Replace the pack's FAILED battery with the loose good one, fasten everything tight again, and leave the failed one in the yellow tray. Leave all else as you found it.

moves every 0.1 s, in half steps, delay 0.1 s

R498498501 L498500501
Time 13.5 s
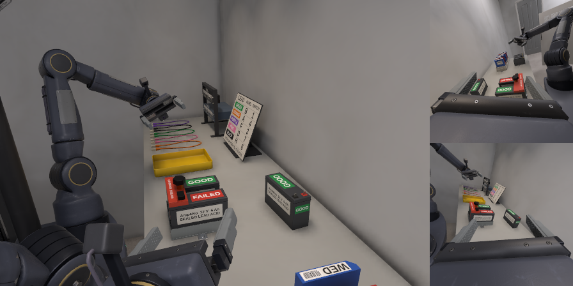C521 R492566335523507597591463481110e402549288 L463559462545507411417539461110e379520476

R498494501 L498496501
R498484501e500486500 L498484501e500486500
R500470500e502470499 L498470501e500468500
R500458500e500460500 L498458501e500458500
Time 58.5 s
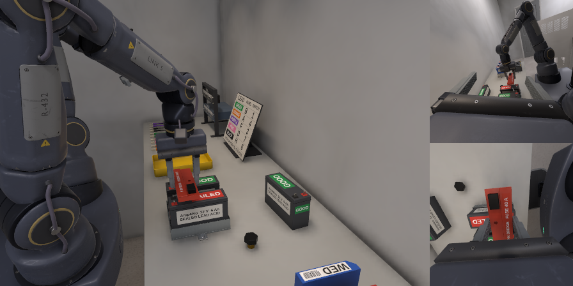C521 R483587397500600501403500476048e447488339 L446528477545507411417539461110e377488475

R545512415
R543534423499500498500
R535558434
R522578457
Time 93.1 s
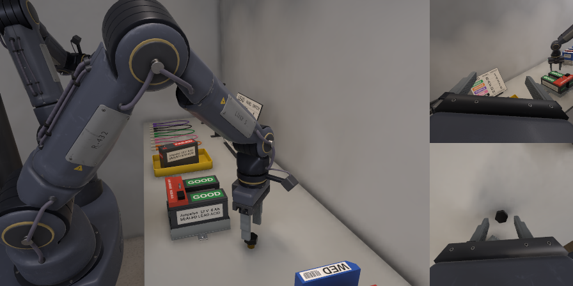C521 R520614390499600500450500414056e480505345 L419523513599507487486539409110e372485451

R499502498500500500490
R499518498
R497536499499498498500
R497540499
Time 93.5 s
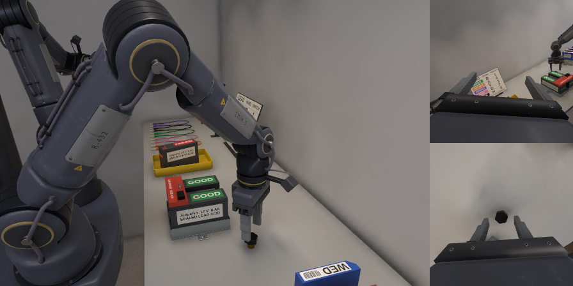C521 R520617390499600500450500414047e482507346 L419523513599507487486539409110e372485451

R498530501
R497518499
hold
hold
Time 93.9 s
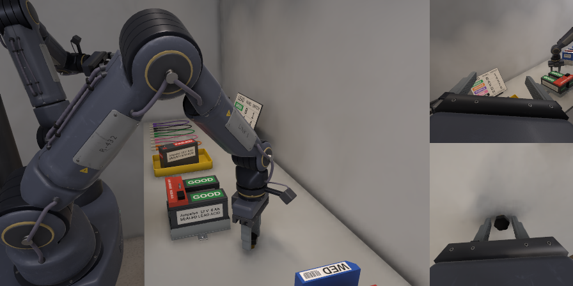C521 R520622391500600500450500413046e484509348 L419523513599507487485539409110e372485451

R499498498502502499472
hold
R497498499500500500500
hold
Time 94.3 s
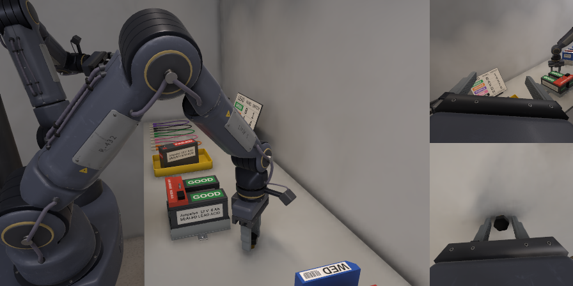C521 R520622390500600500450500414039e484509347 L419523513599507487486539409110e372485451

hold
hold
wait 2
R499472498500492500500
R499446498500484500500
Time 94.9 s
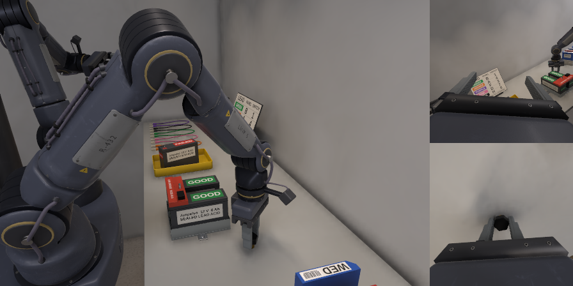C521 R519622390500600500451500413032e483508347 L419523513599507487486539409110e372485451

R499432498500476500500
R497432499500468500500
R497436499500464500500
R497440499500464500500
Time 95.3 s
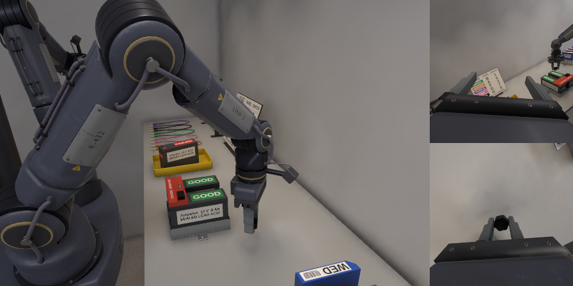C521 R519608391500600500469500405032e477503342 L419523513599507487486539409110e372485451

R496444500500464500500
R492446502500464500500
R488452507500466500500
R484454508500464500500
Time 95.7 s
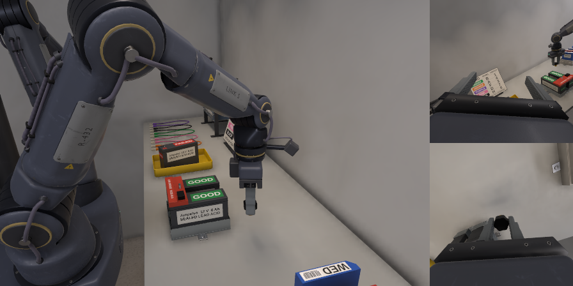C521 R518596391500600500496500400032e472500339 L419523513599507487486539409110e372485451

R479458511500464500500
R474462514500464500500
R468470517500464500500
R465478519500466500500
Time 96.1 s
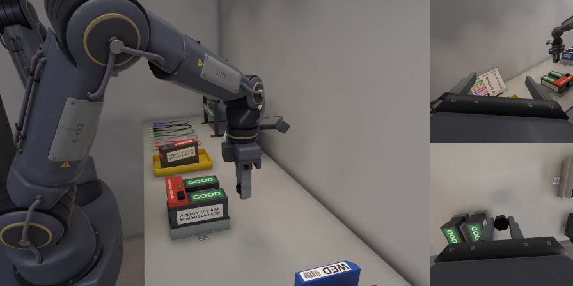C521 R514587394501600500524500403031e468498337 L419523513599507487486539409110e372485451

R461484521500466500500
R458488523501464502500
R459494522501464502500
R459498522500464500500
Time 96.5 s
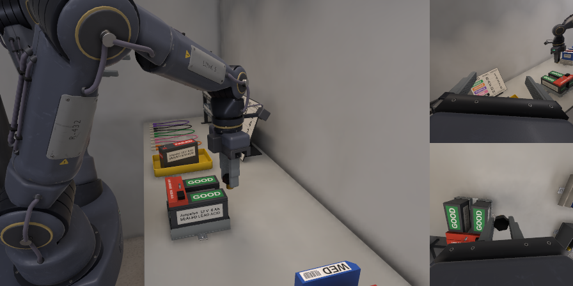C521 R506584399500600500549500413031e466497337 L419523513599507487486539409110e372485451

R460500523500464500500
R459500524500466500500
R457498525500466500500
R456498523500464500500
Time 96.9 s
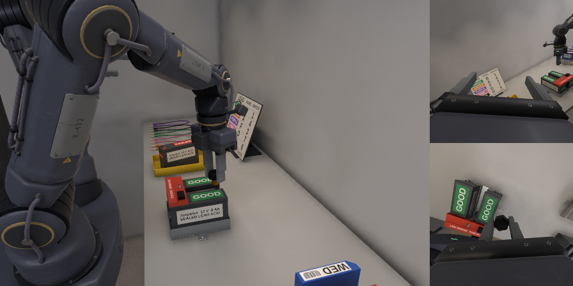C521 R497584404500600500571500429031e466496339 L419523513599507487486539409110e372485451

R456498523500464500500
R454500524501466502500
R451502528501466502500
R448502530500464500500
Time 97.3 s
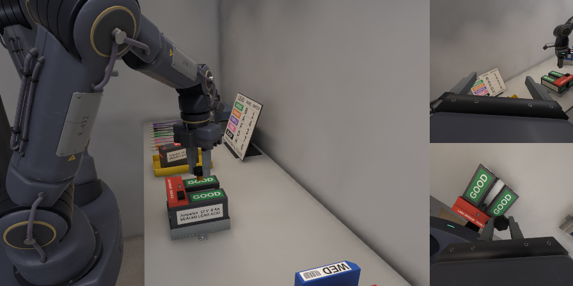C521 R487584410500600500587500451031e467496341 L419523513599507487486539409110e372485451

R446506531500464500500
R446512531500468500500e506500528
R461526521500478500500
R481532510500488500500
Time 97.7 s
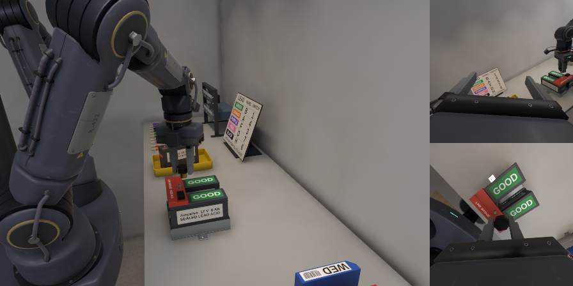C521 R476587417500600500597500474031e469497347 L419523513599507487486539409110e372485451

R494522501
R499506498
hold
hold
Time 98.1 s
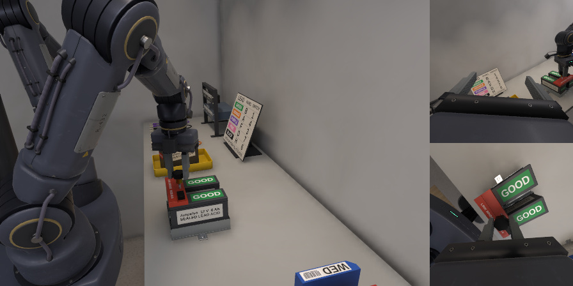C521 R474591418500600500597500477031e470497348 L419523513599507487486539409110e372485451

R499500498
R500502500
R500504500
R499504498
R498504496
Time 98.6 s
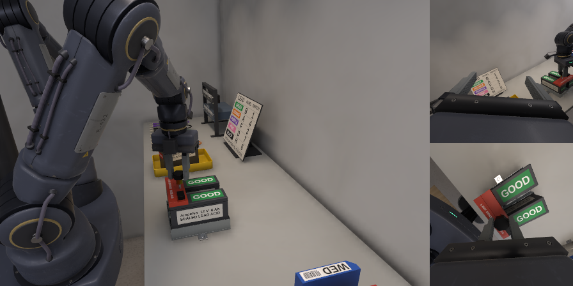C521 R475592418500600499597500477031e471498349 L419523513599507487486539409110e372485451

R499506498
hold
hold
hold
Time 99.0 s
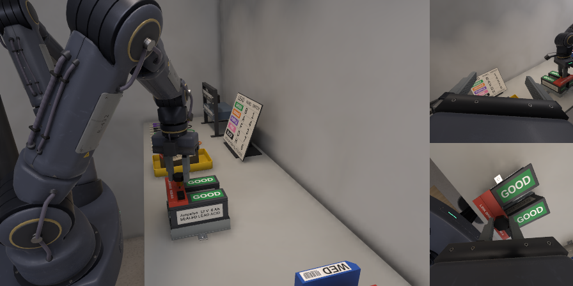C521 R475593418500600500597500477031e471498349 L419523513599507487486539409110e372485451

hold
hold
R498498496
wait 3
R499508498
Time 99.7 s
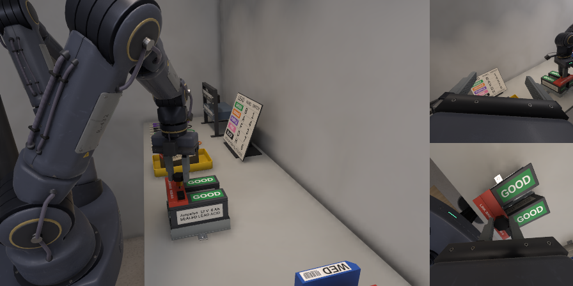C521 R474592418500600500597500477031e471498349 L419523513599507487486539409110e372485451

R499516498500506500500
R499512498500544500500
R498504496500586500500
R498504496502606499500
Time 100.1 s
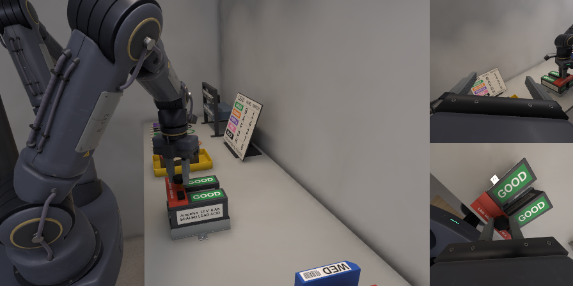C521 R475594418500600500585500447031e470497350 L419523513599507487486539409110e372485451

R498504496500610500500
R498504496500612500500
R498504496500612500500
R498504496500610500500
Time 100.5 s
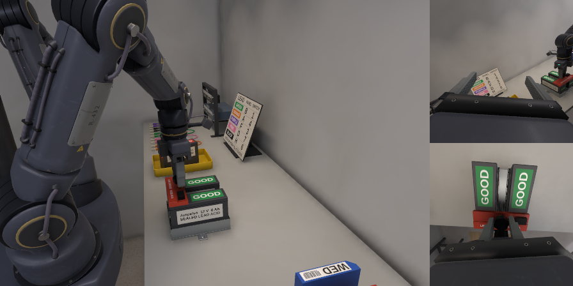C521 R475594418500600500508500400031e465494352 L419523513599507487486539409110e372485451

R498504496500610500500
R498504496500610500500
R498504496500610500500
R498504496501610502500
